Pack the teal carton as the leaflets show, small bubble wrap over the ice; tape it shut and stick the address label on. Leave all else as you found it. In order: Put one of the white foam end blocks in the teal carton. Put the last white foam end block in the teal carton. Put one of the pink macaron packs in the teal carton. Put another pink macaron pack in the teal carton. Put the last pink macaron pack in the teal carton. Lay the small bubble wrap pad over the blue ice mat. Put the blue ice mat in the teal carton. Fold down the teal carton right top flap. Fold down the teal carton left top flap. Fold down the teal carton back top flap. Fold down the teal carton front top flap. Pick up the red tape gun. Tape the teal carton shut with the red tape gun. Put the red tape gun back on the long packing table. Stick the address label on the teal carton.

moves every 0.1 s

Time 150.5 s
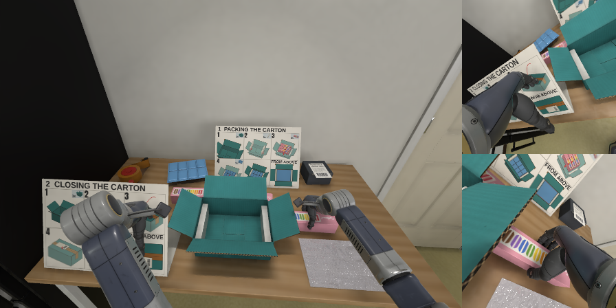C533 R576659374500600500507500600054t515507625i521576625m504576626r488576621l472577609e595617273 L441618329500600500519500402096t515512623i521394624m504394625r487393622l472396602e485616263 E489533

Rt500515499i500497500l500498500
Rt501523497i500494499m500499499
Rt501523497i500491499m500496499l500498500
Rt500523497i500488498m500492498r500496499l500498500
Ri500487498
Rl501498500
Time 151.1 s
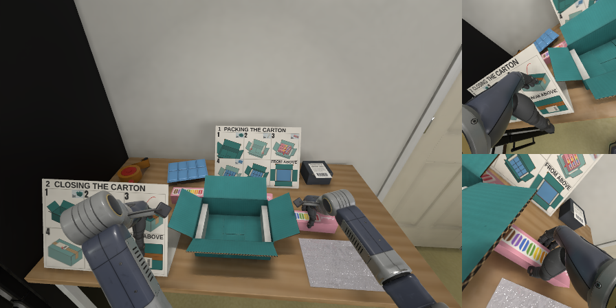C533 R576659374500600500507500600050t516512624i521577625m504577625r487576621l472575609e595617273 L441618329500600500519500402096t515512623i521394624m504394625r487393622l472396602e485616263 E489533

hold
hold
R509493498
R518485498
R521470498
R519456498e515482504
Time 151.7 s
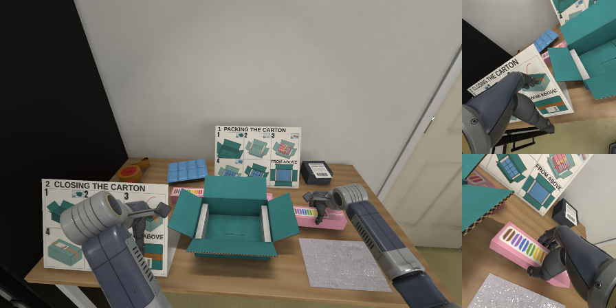C534 R582653374500600500507500600050t516511625i521577625m504577625r487576621l473575609e597615272 L441618329500600500519500402096t515512623i521394624m504394625r487393622l472396602e485616263 E489533

R514448498e517477507
R509445498e515476510
R504444499e513475513
R501443499t498523497m501494499l500499500e511472515
R501443499e509471516
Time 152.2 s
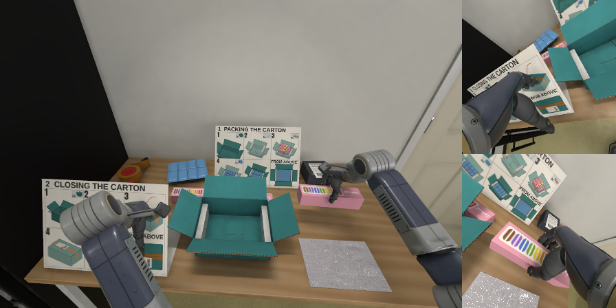C533 R587624374500600500507500600050t516511625i521577625m504577625r487576621l473575609e605601277 L441618329500600500519500402096t515512623i521394624m504394625r487393622l472396602e485616263 E489533

R500443499e508469516
R496443499e506468517
R490445498e503468518
R478451495e499472518
R466459493e494476520
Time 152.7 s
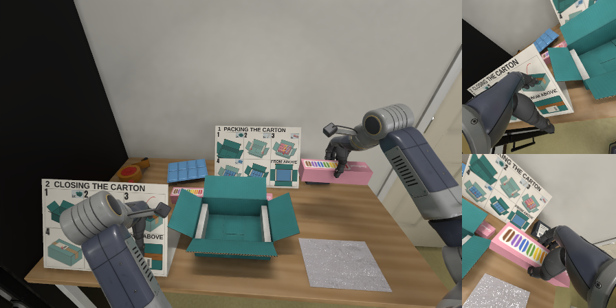C533 R583595373500600500507500600050t515511625i521576625m504577625r487576621l472575609e608585286 L441618329500600500519500402096t515512623i521394624m504394625r487393622l472396602e485616263 E489533

R455472492e491483519
R448484490
R446493489
R446497490
R445500490e479495522
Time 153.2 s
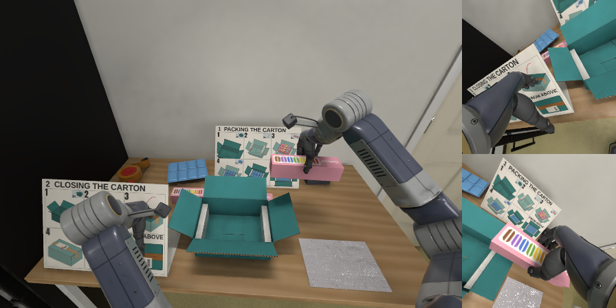C533 R553587368500600500507500600050t515511625i521576625m504577625r487576621l472575609e601580297 L441618329500600500519500402096t515512623i521394624m504394625r487393622l472396602e485616263 E489533

R445502489e477494522
R446506489500499500500e477496520
R447511489
R449519489
R452525490
